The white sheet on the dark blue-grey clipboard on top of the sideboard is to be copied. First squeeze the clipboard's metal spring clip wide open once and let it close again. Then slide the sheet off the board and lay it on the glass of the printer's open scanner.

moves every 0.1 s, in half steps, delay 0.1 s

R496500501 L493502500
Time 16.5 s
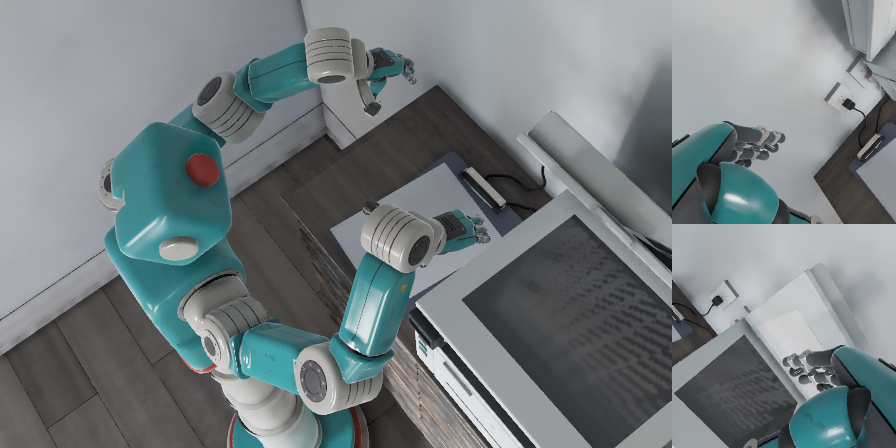C564 R510740353500600500580500560063t510492581i514569582m503570583r492570580l481569568e474743313 L493748417500600500420500440063t510508581i514431582m503430583r492430580l481431568e435744412

Rm500499500
Ri499500500m500487499r500493501l500499501
Rt500500499i497500499m500471490r500472496l501484505
Ri496500498m501464475r501461481l504464497
Rt500499498i497500498m502474472r502467465l505460478
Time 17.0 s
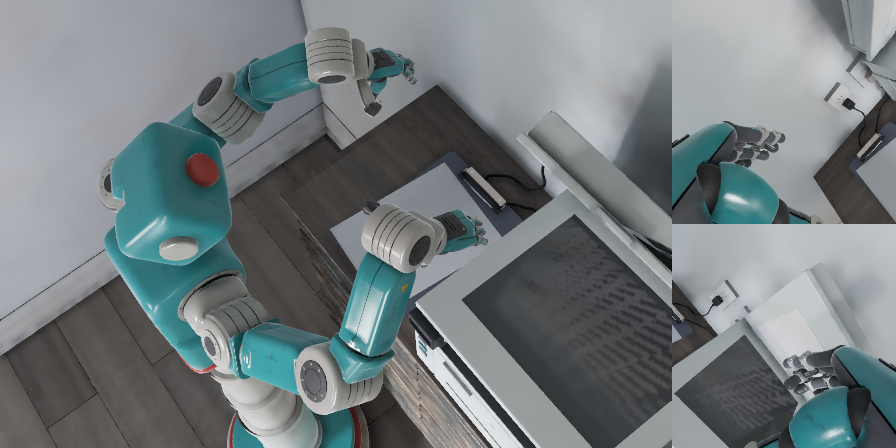C564 R510740353500600500580500560055t510493581i512568582m502547577r492550579l482558572e474743313 L493748417500600500420500440063t510508581i514431582m503430583r492430580l481431568e435744411

Rt500499499m501489480r502485469l503475470
Rl501493478
Rm500499496r500500495l500501489
Rm500500497l500500497
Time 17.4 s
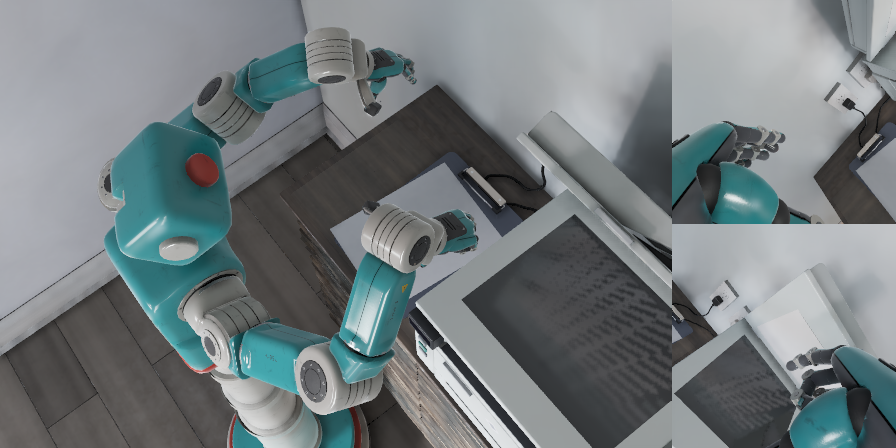C564 R510740353500600500580500560047t510492580i510569580m504529552r494527545l486525543e474743313 L493748417500600500420500440063t510508581i514431582m503430583r492430580l481431568e435744411

Rr500500499l500501498 Lt505498501i500498499m500499500
Rl500500499 Lt524483500i501494497m500494499r500498499
Lt538462491i502484491m500485497r499491497l498497498
Lt533446478i503480486m500474489r498481490l496494496
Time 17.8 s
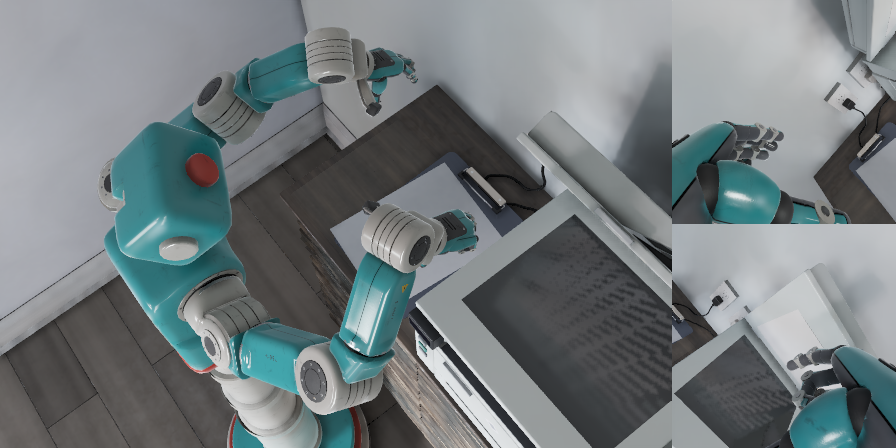C564 R510740353500600500580500560047t510492580i510569580m504529549r494526544l486526540e474743313 L493748417500600500420500440062t526499583i514427580m503426582r492428580l481431568e435744411

Lt507442469i503482486m500477486r497482489l494489491
Lt488458476r498489492l494490490
Lt486480489i501497496m500495495r499494494l497496496
Lt491494498i500501501m501500500r499495495
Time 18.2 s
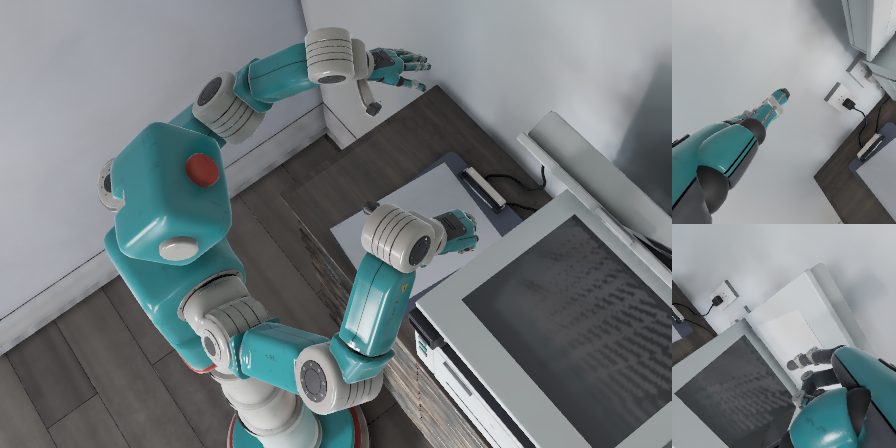C564 R510740353500600500580500560047t510492580i510569580m504529549r494526543l486525540e474743313 L493748417500600500420500440023t544436551i518406565m502401569r489409569l475421559e435744411

Lt497502505i501506506m500518512r500504503l499500499
Lt494507509i501510509m500555511r502538514l501517509
Lt489511510i501516512m500569484r504565496l507545504
Lt485511507i501514509m501550461r504558468l511552482
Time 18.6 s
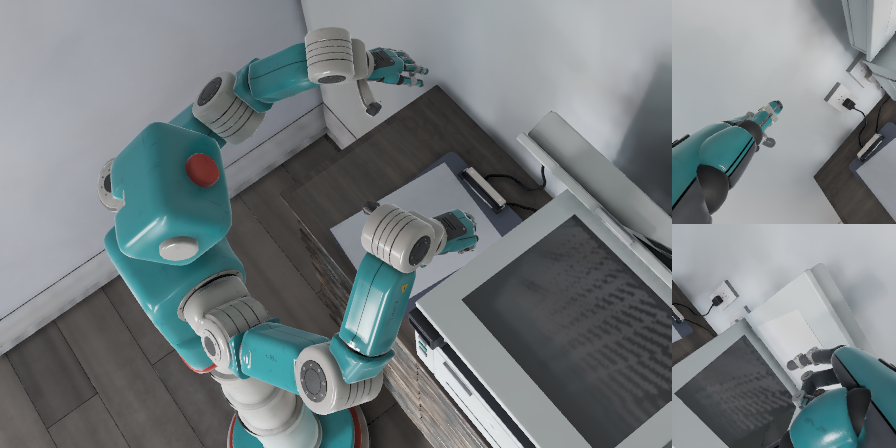C564 R510740353500600500580500560047t510492580i510569580m504529549r494526543l486525540e474743313 L493748417500600500420500440001t535438558i519414573m503439583r490431579l475432567e435744411

Lt488507503i500510505r502529460l508533467
Lt494504501i500505502r500505476l505510475
Lt498502500m500500495r501499493
Rt500501500 Lt500502501i500501500r500500498l501499497
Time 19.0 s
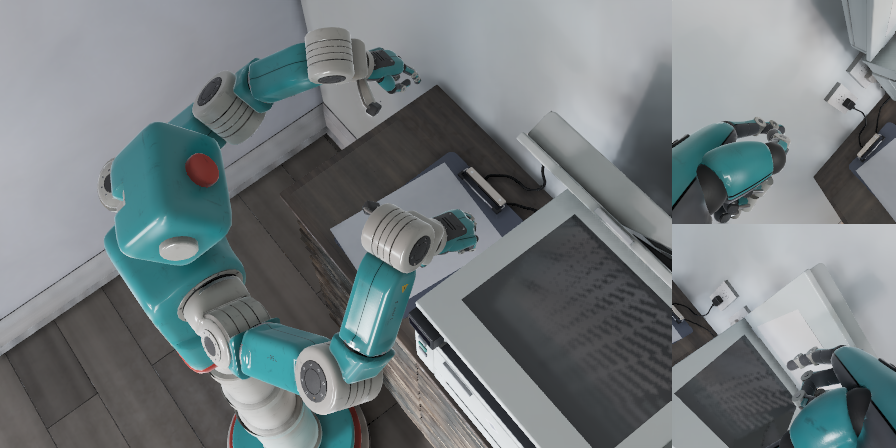C564 R510740353500600500580500560047t510492580i510569580m504529549r494526543l486525540e474743313 L493748417500600500420500440000t522447562i519427580m504474543r493475540l485476539e435744411

R491504512500500497500t500507497i500491494 L493508508500502497500t500502500r500500499l500499498
R488510531502500496500t500512492i500489492 L497522520502504496500
R484520556504500495500i500490493 L502542536502506496500l500500499e495528554
R481532579505500494500t499509495i500495497 L504560549501508494500e489536565
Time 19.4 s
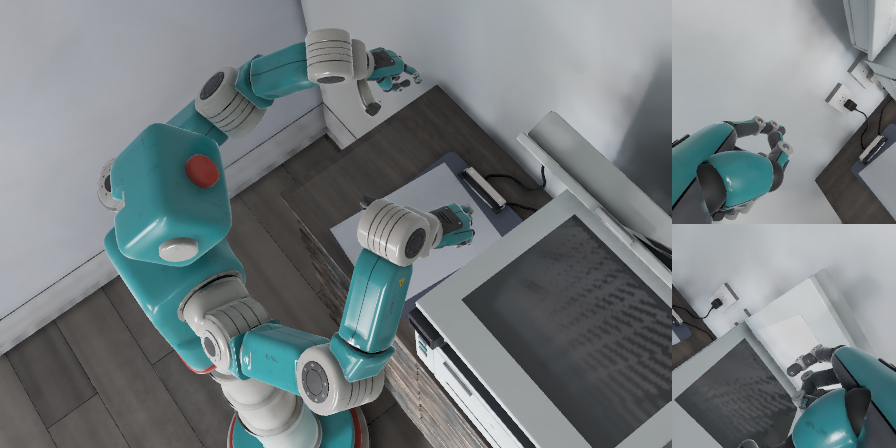C564 R509742357501600501580498560033t510501575i510559574m504529549r494526543l486525540e475744314 L494751419501600501418502442000t522448562i519428580m503474542r493475539l485475536e435746416

R478538591506500491500i501495500 L505572558502510493500e489548565
R477540594506500491500t500503500i500499500 L507572560502510493500e489552555
R482540590507500492500t501507499i501492498m500500499r500500499l500500499 L507570557505510494500
R485540588507500492500t501501500i500499500r499500500l501500500 L508570554505510494500
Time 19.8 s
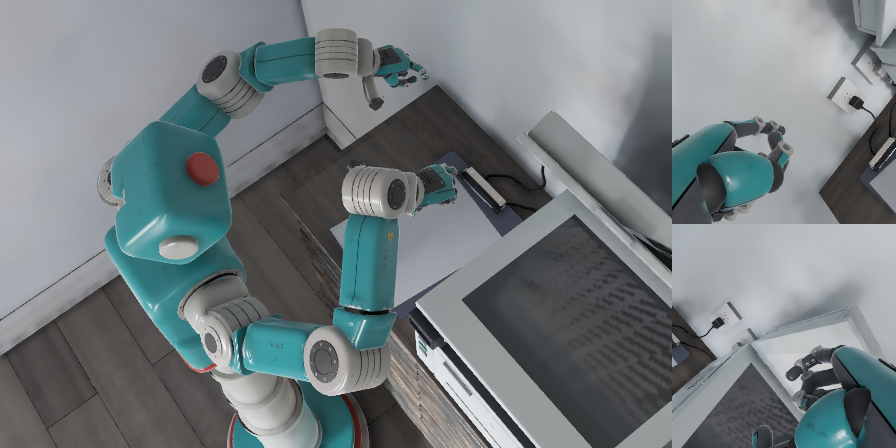C564 R506750377507600504580492559024t510508572i510554573m504529549r494526543l486525540e477743318 L496766432506600502415506448000t522449562i519428580m503474542r493475539l486475536e432755430

R492542588507500492500t500508499i501491498r500500499l500500499 L509572556504510492500
R498544588507498492500t500498500i500503501r500500501l500501500 L509572556502510493500
R505544588507498492500 L508570558502510493500
R511546586507500492500i499505501m500500501l500500501 L508570558504510492500
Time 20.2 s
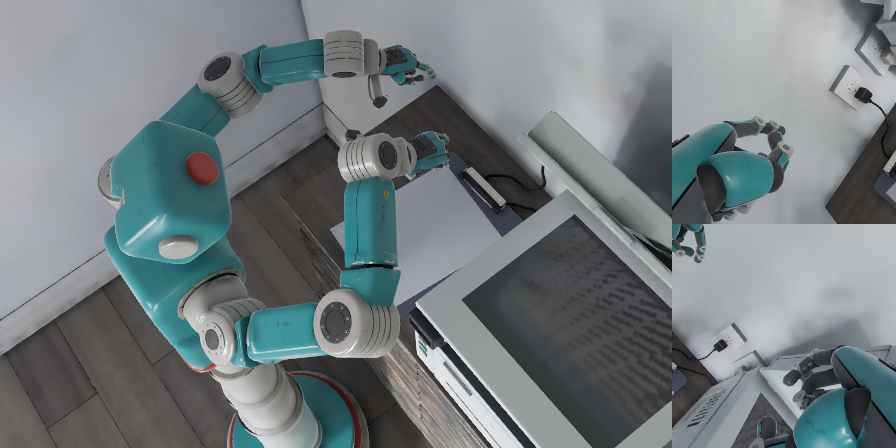C564 R506760396512599509579485559018t510512572i511550572m504529548r494526543l486526539e480743328 L499781444511599505412512455000t522449562i519428580m503474542r493475539l486475536e429766437

R517548584504500492500e506508575 L507570557504510492500
R522548583504500492500 L507570557504510492500
R526546583507500492500 L506560548504508495500
R528548581507500492500 L503546535504506495500
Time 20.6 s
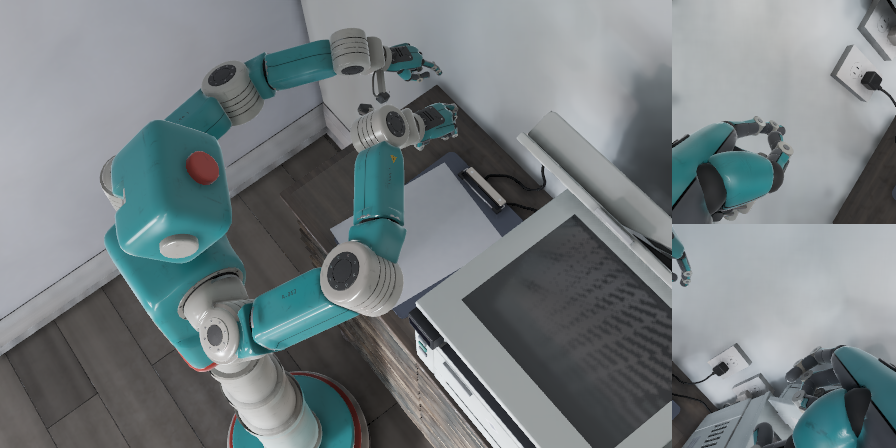C564 R511770414517598512578479558022t510509572i510553573m504529549r494526544l486526540e481744343 L502796456516598506409518462000t522449562i519428580m503474542r493475539l486475536e427775439

R528550579505500494500 L500528520
R528548579505500494500
R525542568505500494500 L493500498
R518532551504500495500
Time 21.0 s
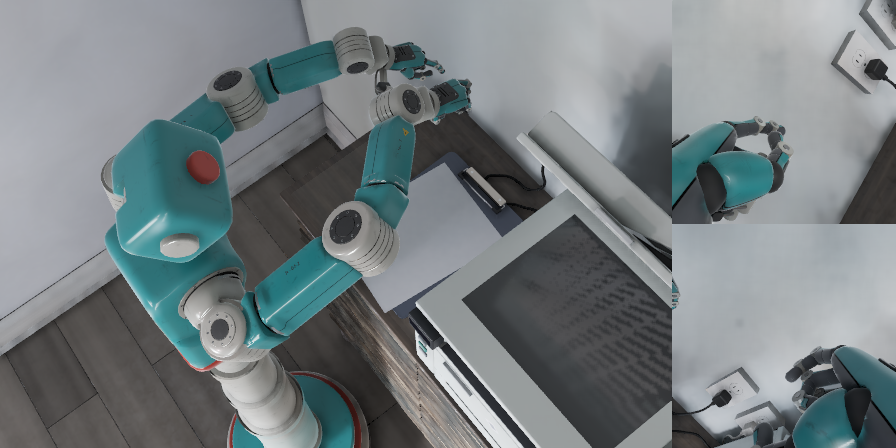C564 R517780432521596516577473558022t510509572i510553573m504529549r494526544l486526540e480752361 L504801461518598507409519464000t522449562i519428580m503474542r493475539l486475536e428777438

R509520528502500496500
R500508507
L494498492
hold
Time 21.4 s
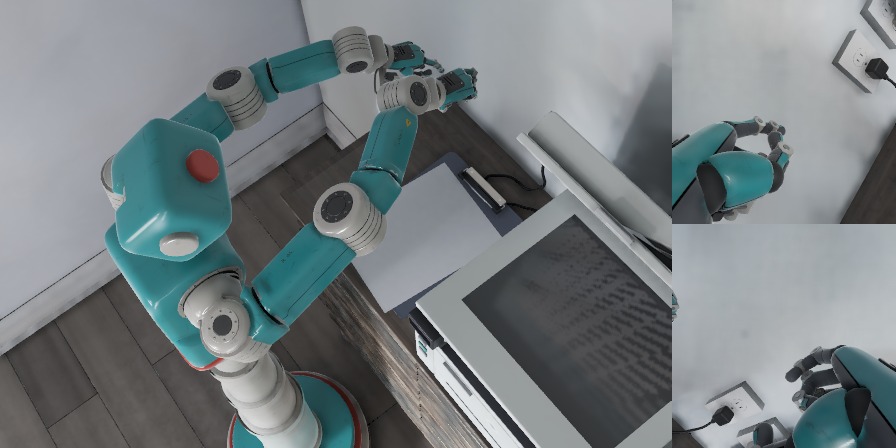C564 R520784439523596517577471557022t510509572i510553573m504529549r494526544l486526540e476759371 L503801461518598507409520464000t522449562i519428580m503474542r493475539l486475536e428777438

hold
hold
R495500494
hold
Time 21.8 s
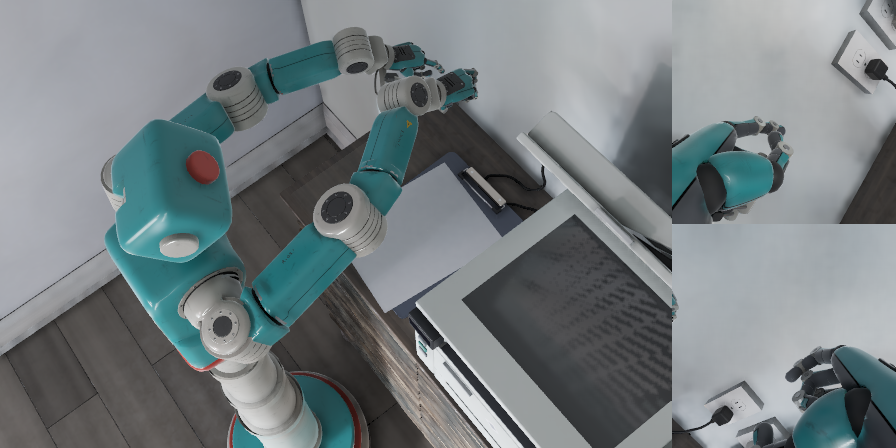C564 R520784438523596517577471557022t510509572i510553573m504529549r494526544l486526540e476759371 L503801461518598507409519464000t522449562i519428580m503474542r493475539l486475536e428777438

Re502522506
Re505532506
Re503534508
Re499530513
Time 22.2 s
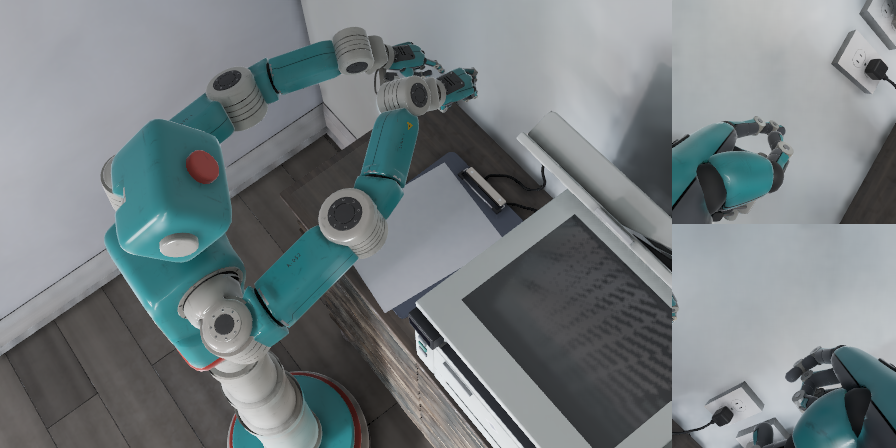C564 R520784438523596517577471557022t510509572i510553573m504529549r494526544l486526540e477762371 L503801461518598507409520464000t522449562i519428580m503474542r493475539l486475536e428777438

R495500494e495528514
Re492524513
Re491524514
R492498493502500499500e492524516
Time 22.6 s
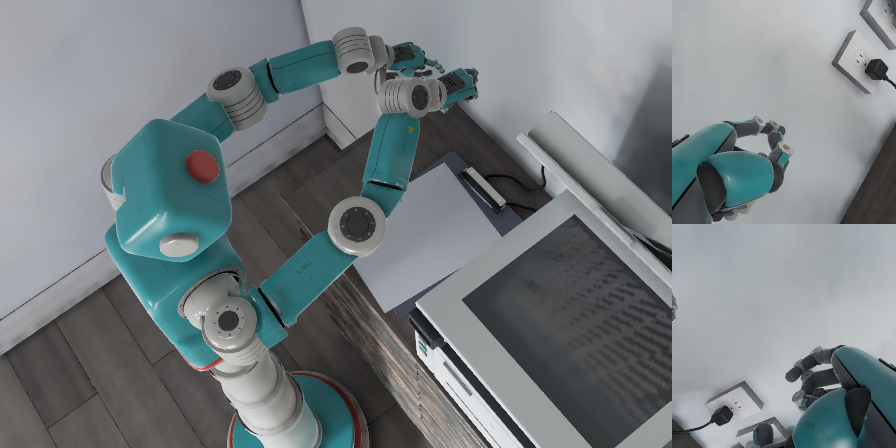C564 R520784438523596517577471557022t510509572i510553573m504529549r494526544l486526540e478768372 L503801461518598507409520464000t522449562i519428580m503474542r493475539l486475536e428777438

Re487522517 Le507502492
Re484516519
R495500494e483512520 Le507500492
Re481514521
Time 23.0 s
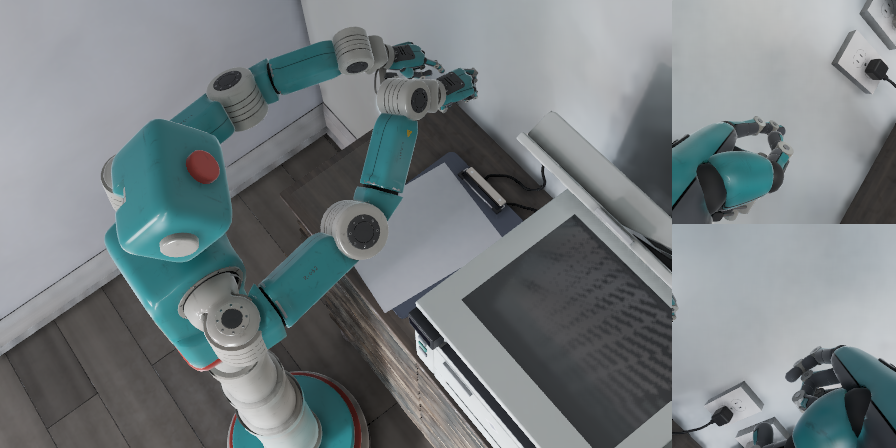C564 R520784438524596517577470557022t510509572i510553573m504529549r494526544l486526540e476772374 L503801461518598507409520464000t522449562i519428580m503474542r493475539l486475536e428778438

Re480512520
Re481506519
hold
hold
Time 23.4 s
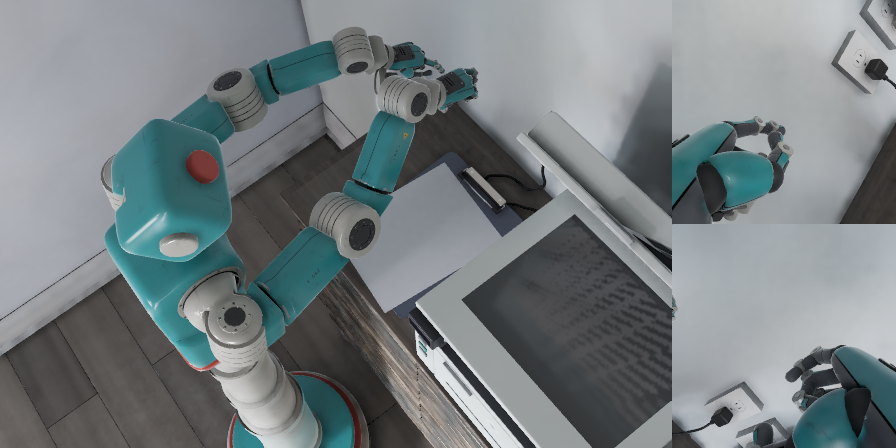C564 R520784438523596518577471557022t510509572i510553573m504529549r494526544l486526540e473776378 L503801461518598507409520464000t522449562i519428580m503474542r493475539l486475536e429778438

R497498492500502500500
hold
hold
R494500492
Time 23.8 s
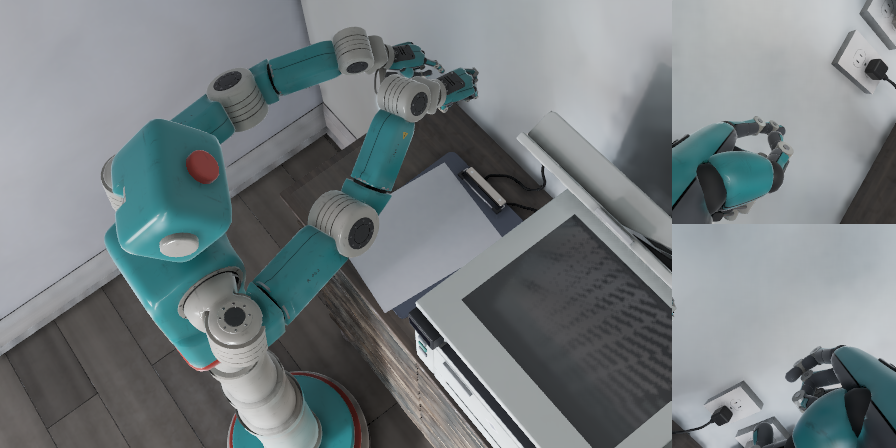C564 R520784438524596517577471557022t510509572i510553573m504529549r494526544l486526540e472776378 L503801461518598507409520464000t522449562i519428580m503474542r493475539l486475536e429778438

R494506492 L494504495500502500500
R497514492e496512505 L495512494e508512491
R497522492e495520506 L495522494e511526492
R495530494e498528504 L494530495e510538493
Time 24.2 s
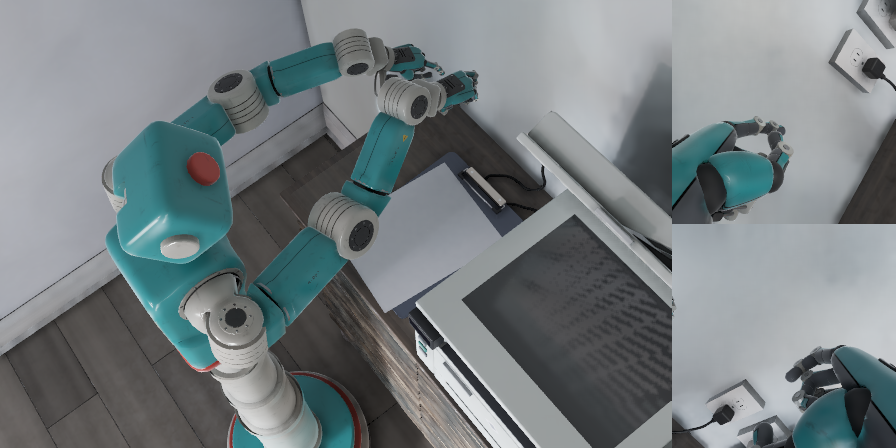C564 R520786438524596517577471557022t510509572i510553573m504529549r494526544l486526540e472778379 L503804461518598507409519464000t522449562i519428580m503474542r493475539l486475536e429779438

R495538494e500534503 L494538495e508544494
R495546494e501544502 L495546494e508550494
R495552494e501550502 L495552494e508554494
R497556492e501554502 L494556495e506556495
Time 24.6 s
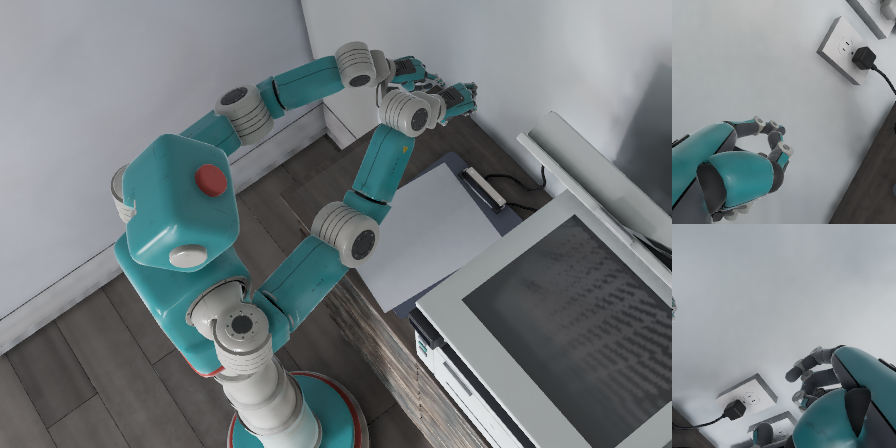C564 R520795438524596517577471557022t510509572i510553573m504529549r494526544l486526540e472786379 L504812461518598507409519464000t522449562i519428580m503474542r493475539l486475536e429789438

R495554494e501550502 L494552495e506554495
R495546494e501544502 L494544495e506548495
R495540494e501538502 L495538494e506542495
R495540494e501538502 L495538494e508542497
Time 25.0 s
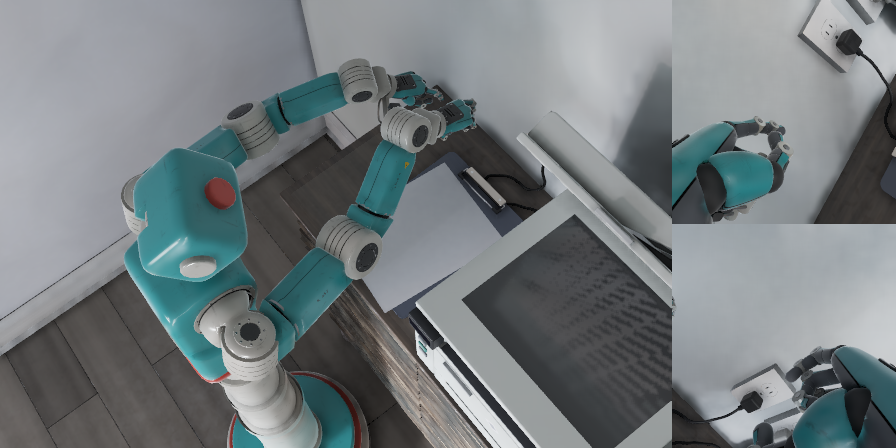C564 R520806438524596517577471557022t510509572i510553573m504529549r494526544l486526540e472798379 L503823461518598507409519464000t522449562i519428580m503474542r493475539l486475536e429801438

R495542494e501540502 L495542494e508546497
R497542492e502540503 L494542495e508546497
R497538492e501538504 L494538495e508542497
R495538494e501536504 L495536496e508538497
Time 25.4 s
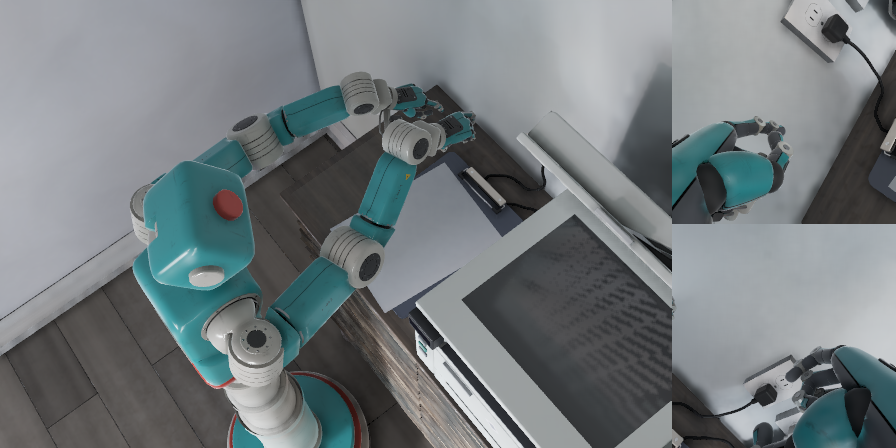C564 R520815438524596517577471557022t510509572i510553573m504529549r494526544l486526540e473808379 L503832461518598507409519464000t522449562i519428580m503474542r493475539l486475536e429811438

R496536495e502532503 L496534495e508536497
R496538495e504536502 L495540494e508540497
R496536495e502534503 L495538494e508540497
R496536495e502534503 L495536496e508538497
